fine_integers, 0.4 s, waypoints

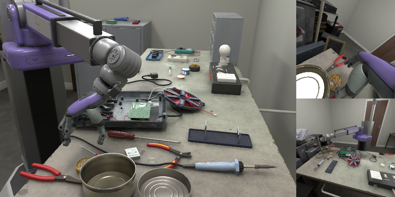R 707 -56 95, 11 -7 -99, -55 -83 0, 70, tips 15 5 122, 24 90 123, 6 90 123, -9 32 78, -18 32 71. Camera 1274 -240 455, -76 52 -39, 56 83 0
70670,-5635,9477,29673,-8959,1921,7033,1473,471,12220,2382,9005,12271,602,9004,12298,-851,3166,7835,-1816,3193,7062

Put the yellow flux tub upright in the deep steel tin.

70505,-5548,2204,29688,-8974,1771,6982,1473,671,12220,2378,8960,12299,602,8804,12298,-859,3180,7841,-1773,3221,7084
